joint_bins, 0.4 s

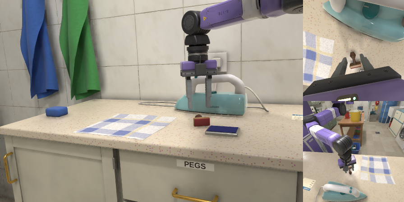R joints 111 85 -95 84 -94 85 -143, 494 -555 62, 0 0 -100, -90 -45 0, 48. Torso joints 393. Camera 269 273 239, 43 -89 -18, -90 -42 -6

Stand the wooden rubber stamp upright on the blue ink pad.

126 121 122 125 123 122 128 104 128
